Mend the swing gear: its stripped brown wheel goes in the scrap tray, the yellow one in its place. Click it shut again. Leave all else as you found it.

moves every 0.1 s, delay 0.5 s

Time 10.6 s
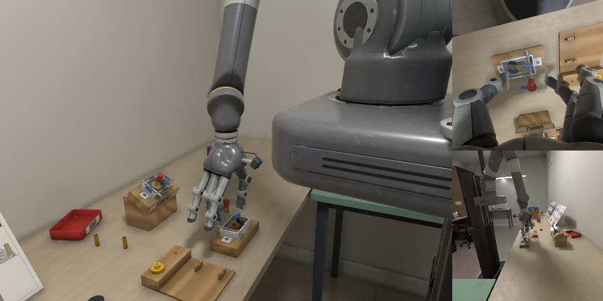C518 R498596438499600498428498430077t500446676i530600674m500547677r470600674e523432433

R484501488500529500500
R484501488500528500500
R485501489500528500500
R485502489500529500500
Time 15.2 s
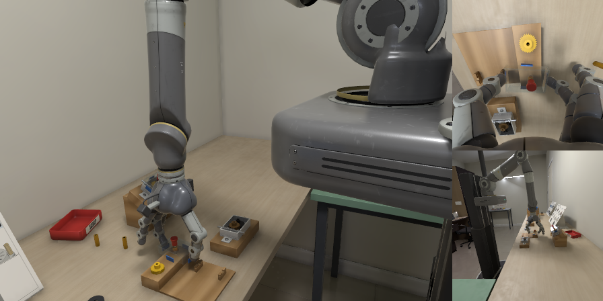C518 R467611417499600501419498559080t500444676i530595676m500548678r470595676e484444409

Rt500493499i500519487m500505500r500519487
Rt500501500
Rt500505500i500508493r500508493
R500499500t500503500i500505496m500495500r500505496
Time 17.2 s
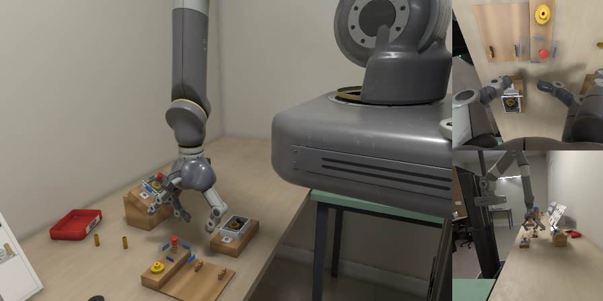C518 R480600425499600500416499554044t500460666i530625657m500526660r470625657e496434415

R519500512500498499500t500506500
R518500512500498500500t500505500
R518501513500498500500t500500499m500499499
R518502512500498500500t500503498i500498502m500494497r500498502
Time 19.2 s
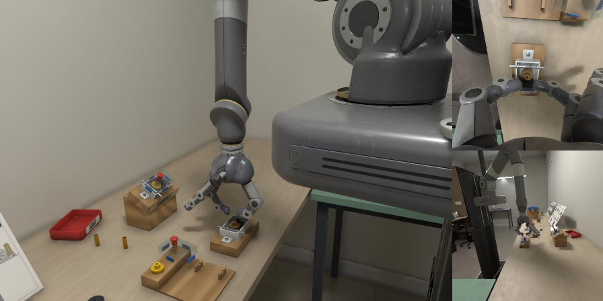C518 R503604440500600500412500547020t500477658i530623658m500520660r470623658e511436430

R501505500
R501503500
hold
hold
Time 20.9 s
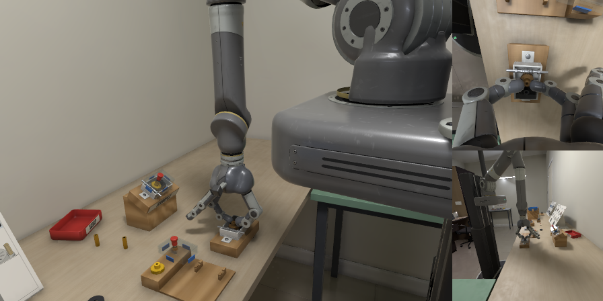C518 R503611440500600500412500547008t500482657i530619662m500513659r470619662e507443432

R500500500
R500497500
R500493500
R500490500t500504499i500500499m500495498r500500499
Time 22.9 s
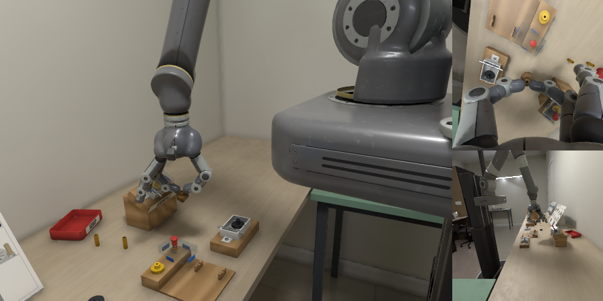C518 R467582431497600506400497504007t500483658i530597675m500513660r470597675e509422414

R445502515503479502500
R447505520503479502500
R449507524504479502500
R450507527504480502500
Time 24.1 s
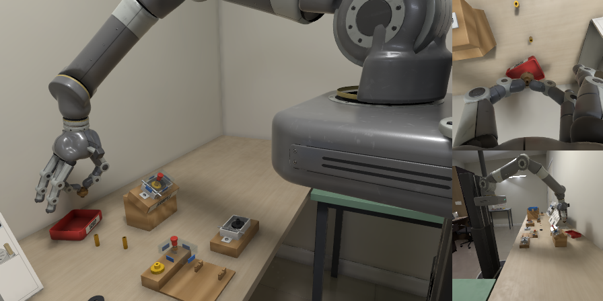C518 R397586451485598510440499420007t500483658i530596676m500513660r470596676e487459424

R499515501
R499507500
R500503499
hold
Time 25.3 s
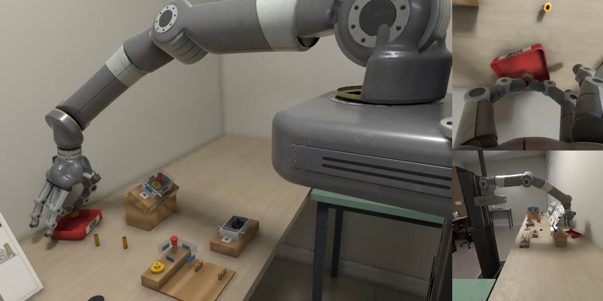C518 R386607458481598511453501412007t500483658i530596676m500513661r470596676e479489423

R500507500
R500505500
R500504500
hold
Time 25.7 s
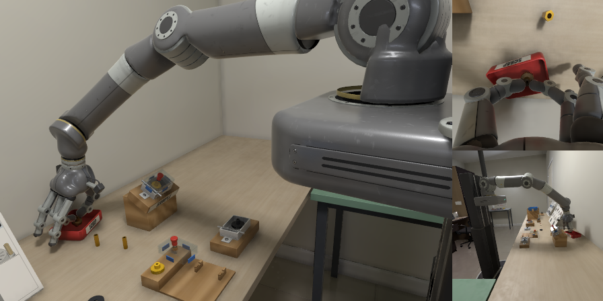C518 R388613457482598511453501412007t500483658i530596676m500513661r470596676e479492423

hold
hold
hold
Rt500504498m500494497
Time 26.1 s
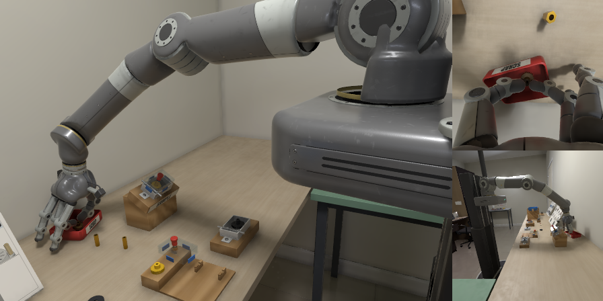C518 R388616457482598511453501412007t500483658i530596676m500513661r470596676e479495422

R500501500t500501499m500498499
Rt500499500m500501500
R500500500t500498500m500502500
Rt500496500m500504500
R501499500t500493500i500505497m500507500r500505497
Rt500495500i500516491r500516491
Ri500520488r500520488
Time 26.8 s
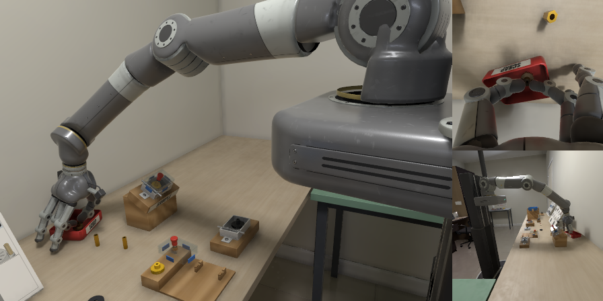C518 R387617457481598511453501412007t500483658i530596676m500513661r470596676e479496422

Ri500519488r500519488
Ri500512491r500512491
Ri500509493r500509493
Ri500507495r500507495
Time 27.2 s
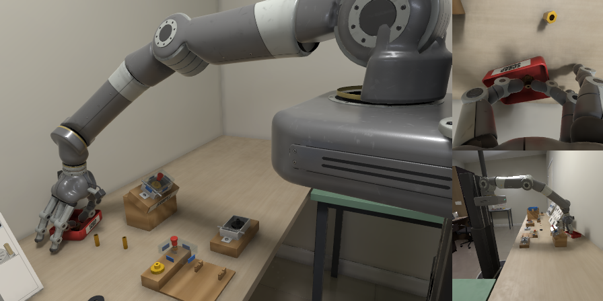C518 R388616457481598511453501412016t500479658i530598675m500518660r470598675e479495422

hold
R500497500
R500494500
R500491500
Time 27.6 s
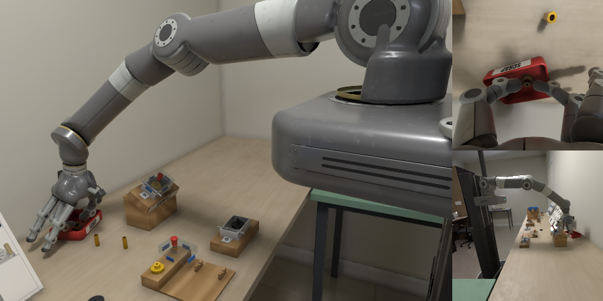C518 R388616457481598511453501412021t500477658i530619662m500520661r470619662e479495422

R500489500
R500482500e505485505
R501474500
R503464498
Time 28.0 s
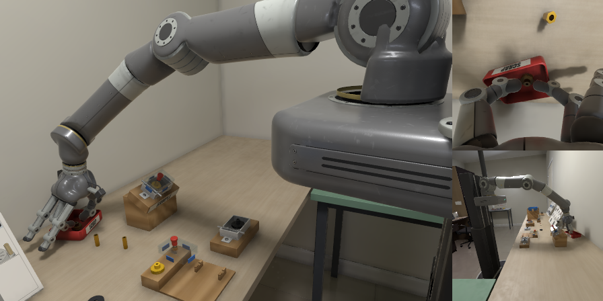C518 R388615457481598511453501412021t500477658i530625657m500520661r470625657e479495422

R506458496500501500500
R515463489498508500500
R526474481497516499500
R535485474496523498500
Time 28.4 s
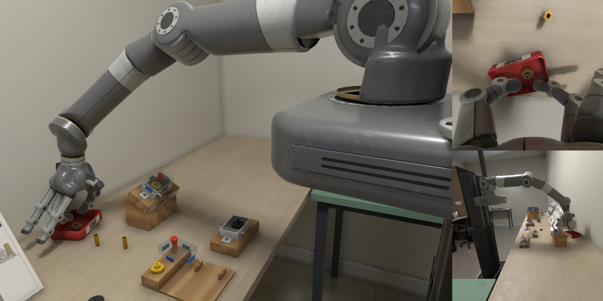C518 R388609457481598511453501412021t500477658i530624657m500520661r470624657e480490424

R540493470495527498500
R543498469495529498500
R544499468495528497500e505468485
R544500467495528497500e505471485
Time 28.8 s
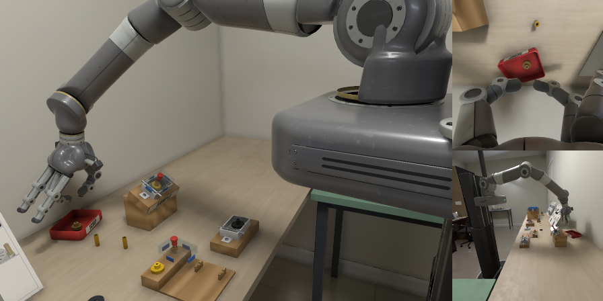C518 R392593453481598511446499416021t500477658i530624657m500520661r470624657e484472426

R544500467496528498500e504473483
R545500467496528498500e503475482
R545500468495528498500e504477482
R544500468495528498500
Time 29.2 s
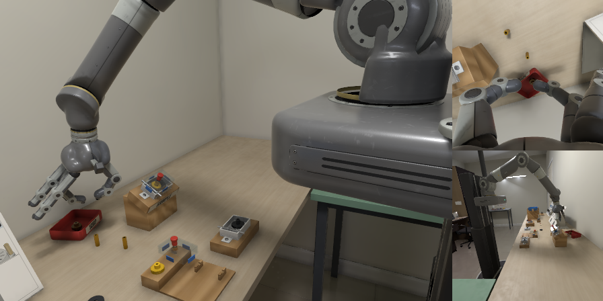C518 R410590440487599511417496445021t500477658i530624657m500520661r470624657e487453421

R544501468495528497500
R542503469495528497500
R539507471495527498500
R532514477496522498500
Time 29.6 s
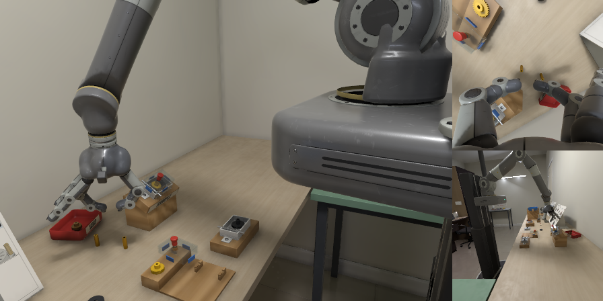C518 R429590425493599509401495485021t500477658i530624657m500520661r470624657e488441413

R524521483497516499500
R516527489498508499500
R509529493
R504523497
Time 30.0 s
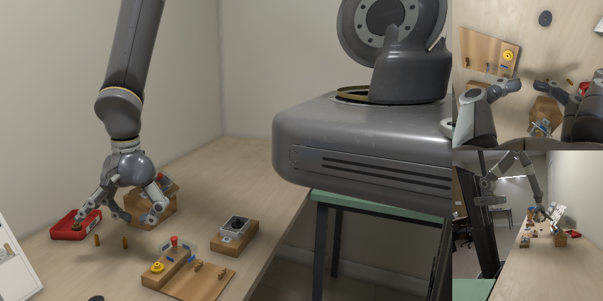C518 R448591410498600503404497528021t500477658i530624657m500520661r470624657e489432404

R501515499
R500507500
hold
hold
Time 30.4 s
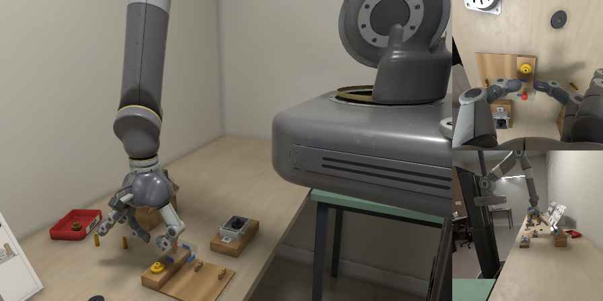C518 R457601403500600500412500547021t500477658i530624657m500520661r470624657e485435400

hold
R500503500
R500506501
R499509501
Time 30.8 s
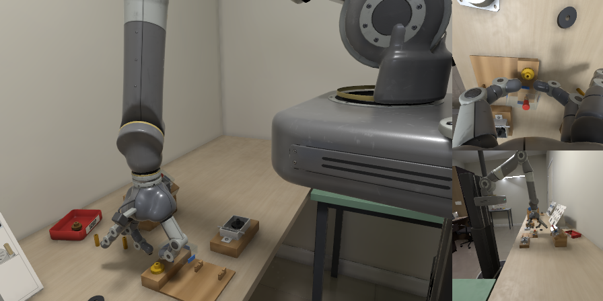C518 R458607402500600500412500547021t500477658i530624657m500520661r470624657e480441400

R499510500
R500510500
R500509500
R500508500
R500506500
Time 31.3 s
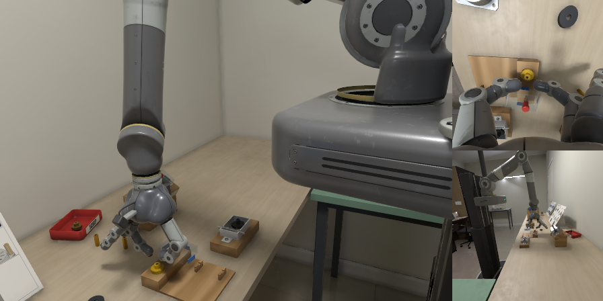C518 R457608403500600500412500547021t500477658i530624657m500520661r470624657e480442400

R500503500
hold
hold
Rt500505500m500495500
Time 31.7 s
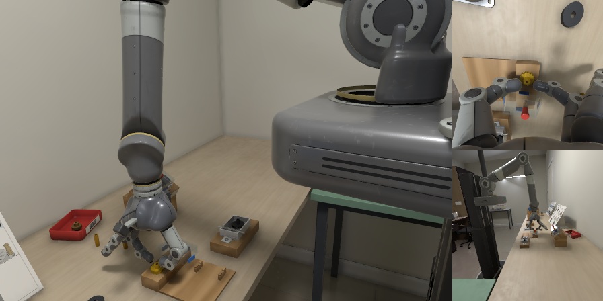C518 R457613403500600500412500547021t500477658i530624657m500520661r470624657e477446400

hold
Rt500505500m500494500
Rt500504500m500494500
Rt500504500m500494500
Rt500499500m500498499
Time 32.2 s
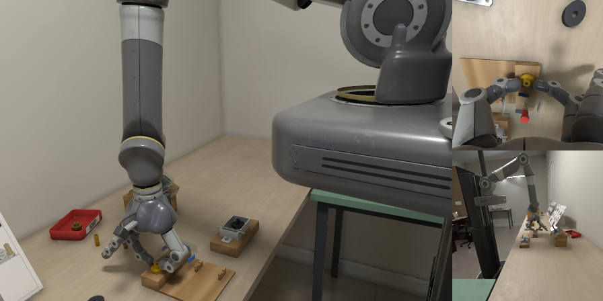C518 R457614403500600500412500547021t500477658i530624657m500520661r470624657e476448400

Rt500501498i500499501m500496497r500499501
Rt500502497i500494505m500494495r500494505
Rt500502498i500493506m500496497r500493506
Rt500503498i500493506m500495498r500493506
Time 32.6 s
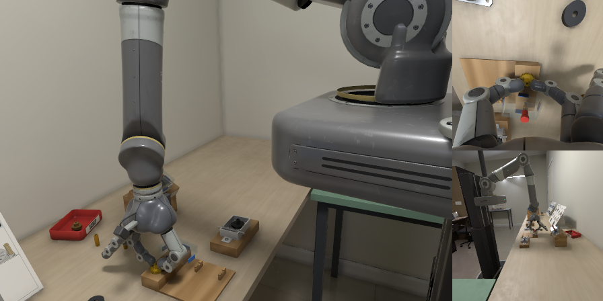C518 R457614403500600500412500547009t500482659i530624657m500514661r470624657e476448400

Rt500503499i500493505m500496499r500493505
Ri500496503r500496503
hold
Ri500496502r500496502
R500497500
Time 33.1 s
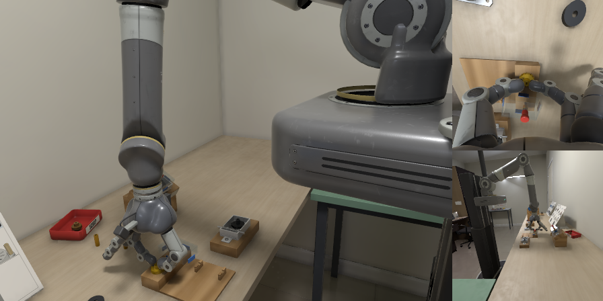C518 R457614403500600500412500547008t500482657i530620661m500512659r470620661e476448400

R500493500
R500490500t500503499i500496503m500495498r500496503
R500487500t500504499i500494504m500494498r500494504
R500482500t500505498i500492505m500494497r500492505
R501476501
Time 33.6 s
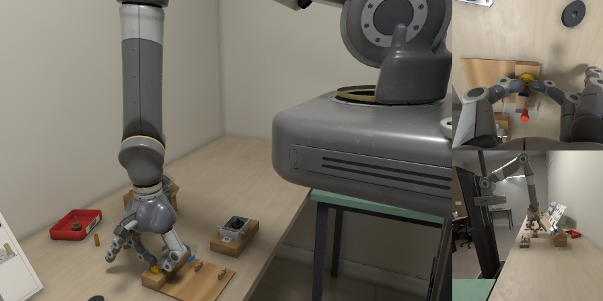C518 R457614403500600500412500547007t500482657i530614666m500512659r470614666e477448400

R506472506i500493503m500493496r500493503
R514471512t500505497i500494503r500494503
R526479522i500494503r500494503
R535489531
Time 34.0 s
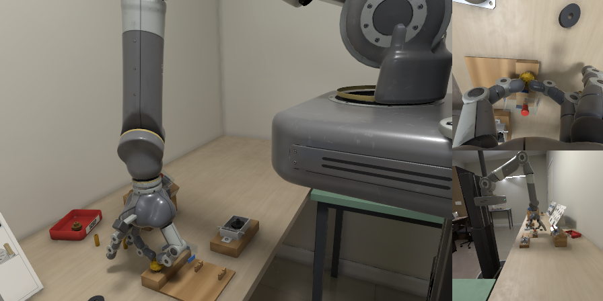C518 R457610403500600500412500547007t500482658i530608670m500512660r470608670e479444400

R540497535
R541499536
R541500535
R540500535
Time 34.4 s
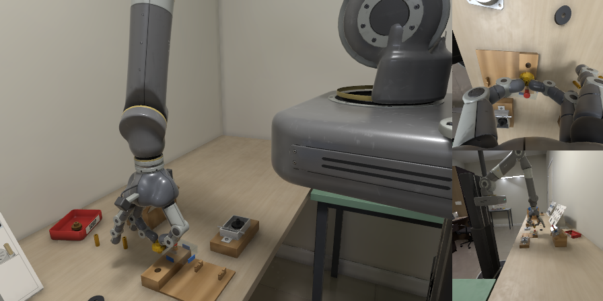C518 R460598405500600500412500547007t500482658i530599674m500512660r470599674e487433401

R537501533
R534503529
R528506524
R522509519
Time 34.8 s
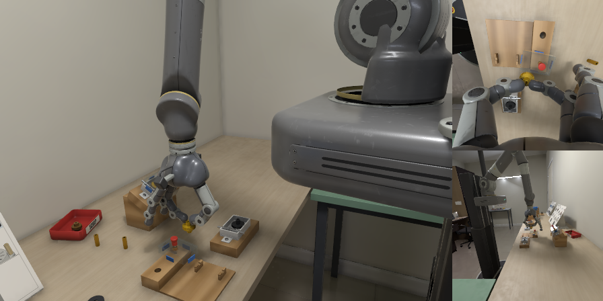C518 R477595419500600500412500547007t500482658i530596676m500512660r470596676e498429412

R516515514
R510518509
R505516505
R502512502
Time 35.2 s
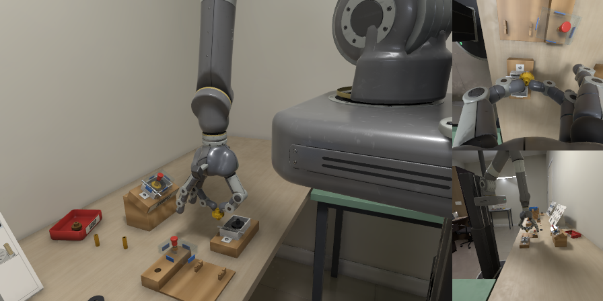C518 R494596433500600500412500547007t500482658i530596676m500512660r470596676e510429424

hold
R500501500501500500500
R500500500
hold
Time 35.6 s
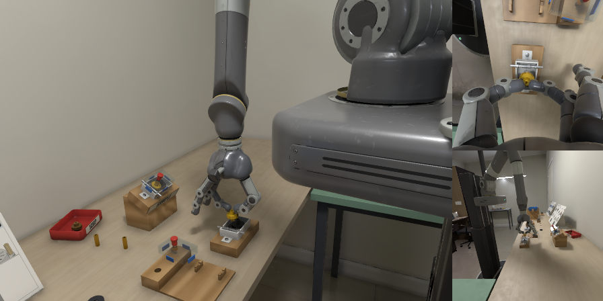C518 R502602439500600499412500547007t500482658i530596676m500512660r470596676e513435430

hold
R500503500499500500500
R500506500498500501500
R500507501
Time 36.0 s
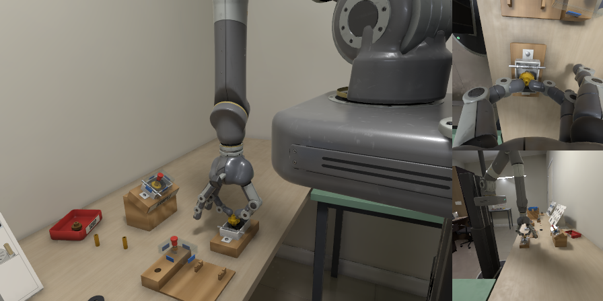C518 R503605440500600500412500547007t500482658i530596676m500512660r470596676e511437431

R500506501
R500504499
R500503499
R500503500
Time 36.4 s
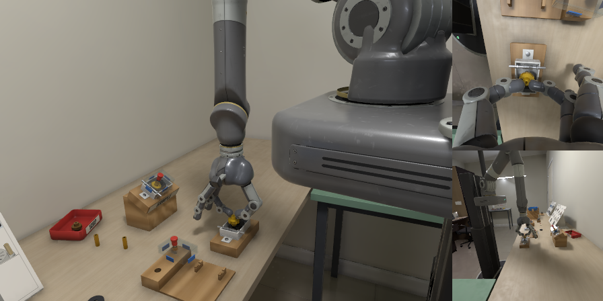C518 R502605440500600500412500547007t500482658i530596676m500512660r470596676e511438431

R500503501
R500502500
R500501500
hold
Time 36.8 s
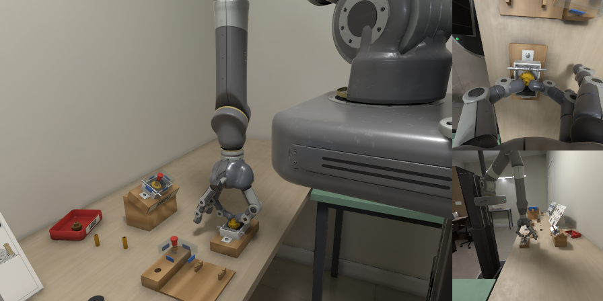C518 R502608440499600498412500547007t500482658i530596676m500512660r470596676e511441434

hold
Rt500503499m500496499
R500501500t500499500m500499500
Rt500498500m500502500
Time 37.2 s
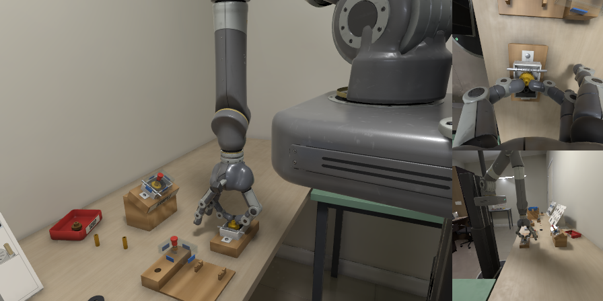C518 R502609440499600498412500547007t500482658i530596676m500512660r470596676e510442434

R500501500t500497500m500503500
Rt500496500m500505500
Rt500493500i500513493m500509500r500513493
Rt500495500i500517491r500517491
Ri500520487r500520488
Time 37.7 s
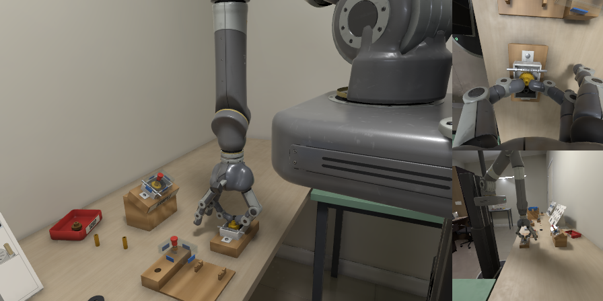C518 R502610440499600498412500547007t500482658i530596676m500512661r470596676e510442434

Ri500515489r500515489
Rt500497500i500512491m500503500r500510492
R500498500t500489502i500509493m500511500r500508493
R500495500t500485506m500519510r500506495
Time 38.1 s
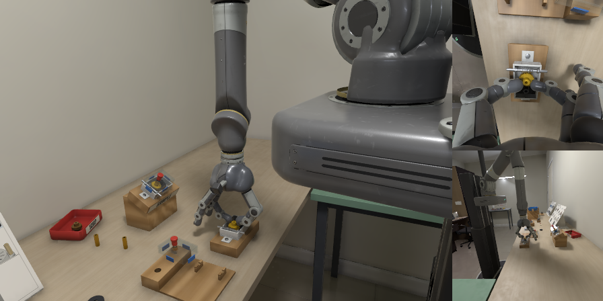C518 R502610440499600498412500547015t500478658i530598675m500517660r470598675e510442434

R500493500t500479516i500502498m500524517
R500491500t500471516m500522514
R500485500m500521508
R499480498
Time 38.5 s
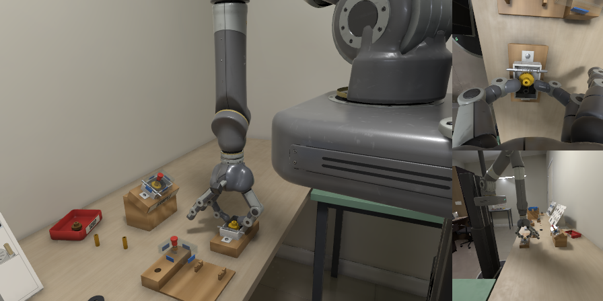C518 R502610440499600498412500547024t500475658i530619661m500522660r470619662e510442434

R492478494500501500500
R483481488500502500500
R473490481500503500500t500499499
R468497477500504500500
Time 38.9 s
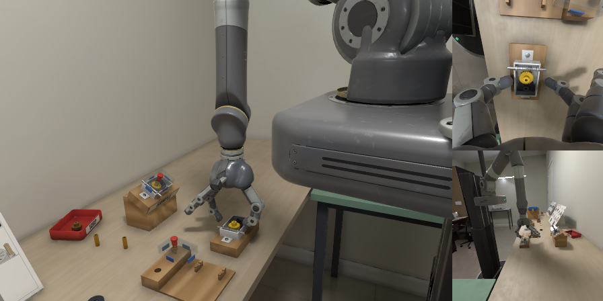C518 R502607440499600499412500547070t500454671i530624657m500547675r470625657e512440433

R465500476501504500500
R465500476501504500500
R465500476501504500500
R466500476500504501500e480502480
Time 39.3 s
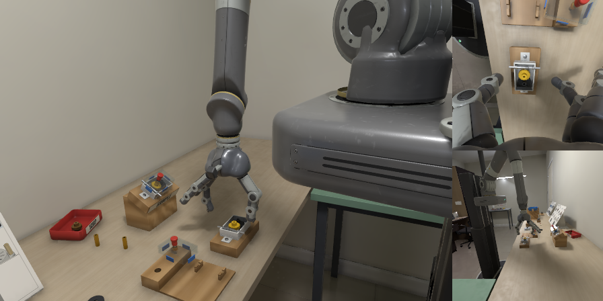C518 R499598437499600499412499548099t500438676i530624657m500560678r470625657e514432428

R470501479500503501500e483503483
R476502483501503500500e485504485
R483505488e488505489
R491507493500501501500e490506494
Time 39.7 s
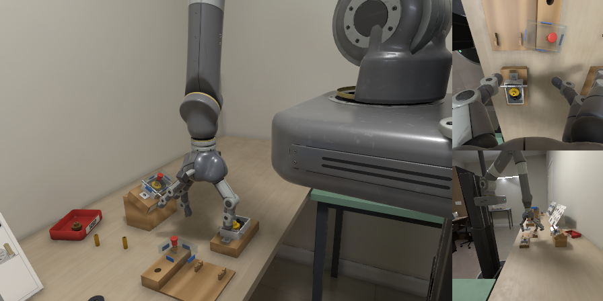C518 R484597428499600500416499554100t500438676i530624657m500560678r470625657e502431419

R496507497e492506497
R498507499e495506500
hold
R500501500
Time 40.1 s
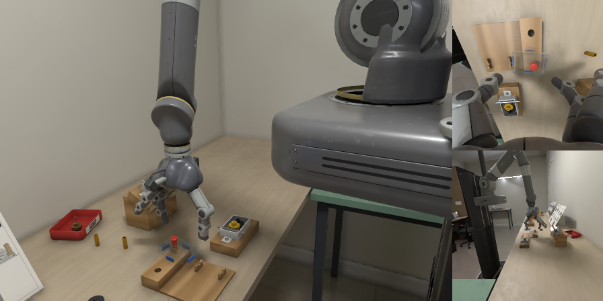C518 R470598419499600501419498558100t500437676i530624657m500560678r470625657e493433410

hold
hold
R500503500
R500507500
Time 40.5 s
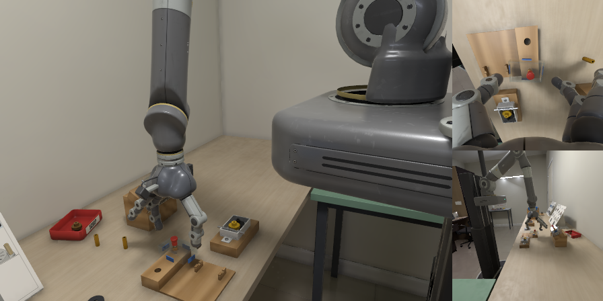C518 R467601417498600501419498559100t500437676i530624657m500560678r470625657e490436409

R500510500
R500512500
R500513500
R500512500
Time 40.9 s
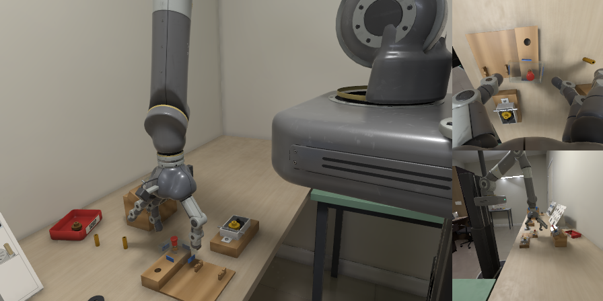C518 R467601417498600501419498559100t500437676i530624657m500560678r470625657e490436409

R500511500
R500509500
hold
hold
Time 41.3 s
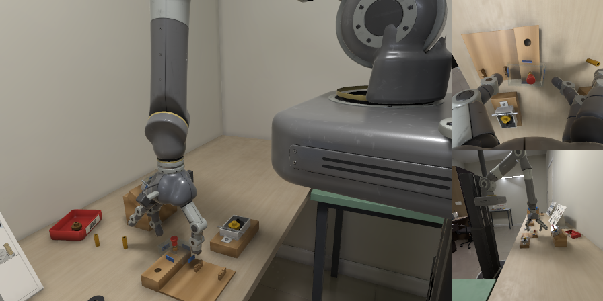C518 R467606417498600501419498559100t500437676i530624657m500560678r470625657e487439409

hold
R500500500
Rt500505500m500495500
Rt500513500m500487500
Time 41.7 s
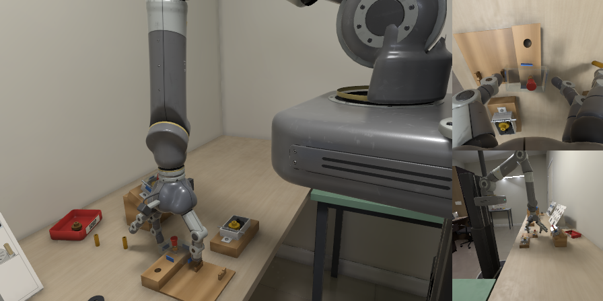C518 R467611417498600501419498559100t500437676i530624657m500560678r470625657e484444410

Rt500512500
Rm500488496
Rt500494500m500496499
Rt500506500i500497503m500481498r500496503
Rt500521497i500493506m500464494r500493506
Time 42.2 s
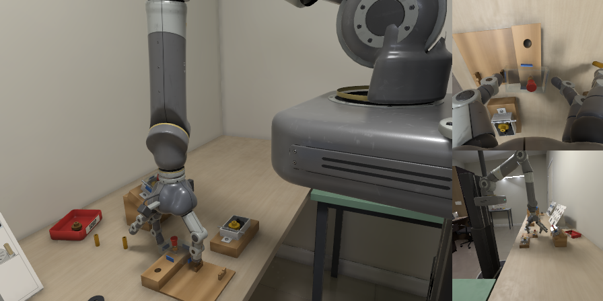C518 R467611417498600501419498559096t500439676i530624657m500558678r470625657e484444409

Rt500534494m500453487r500493506
Ri500492506m500456487r500492506
Rt500538492i500492506m500452483r500492506
Ri500492506r500492506
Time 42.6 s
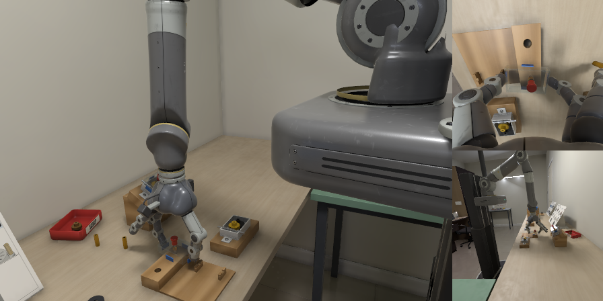C518 R467611417498600501419498559083t500444676i530624657m500549676r470625657e484444409

Ri500492505r500492505
Rt500536493i500492505r500492505
Ri500492505r500492505
R500498500i500492505r500492505
